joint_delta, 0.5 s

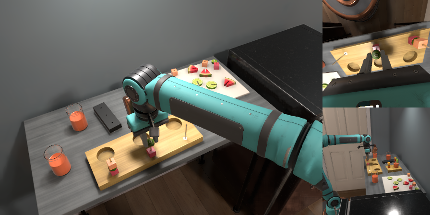R joints -34 -16 112 0 84 22, 420 244 985, 0 0 -100, -21 98 0, 25. Base. Camera -83 330 1625, 69 -18 -70, -29 -96 -5

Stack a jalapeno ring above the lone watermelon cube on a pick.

R501505537500458504497 B500500500
